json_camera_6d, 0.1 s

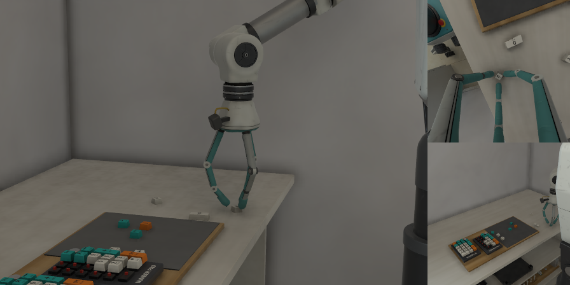R 46 115 1349, -1 98 19, -45 -18 88, 27, tips 0 -20 200, 17 10 199, -17 10 199. Base. Camera 399, 1 -98 -20
{"arm": {"position": [0.046, 0.115, 1.349], "rotation": [-0.894, 0.081, -0.441, -0.449, -0.177, 0.876], "gripper": 0.027, "thumb": [0.000, -0.020, 0.200], "index": [0.017, 0.010, 0.199], "middle": [-0.017, 0.010, 0.199]}, "base": [0.000, 0.000, 0.000]}

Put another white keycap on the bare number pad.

{"arm": {"position": [0.046, 0.122, 1.350], "rotation": [-0.896, 0.081, -0.437, -0.445, -0.177, 0.878], "gripper": 0.027, "thumb": [0.000, -0.020, 0.200], "index": [0.017, 0.010, 0.199], "middle": [-0.018, 0.010, 0.200]}, "base": [0.000, 0.000, 0.000]}
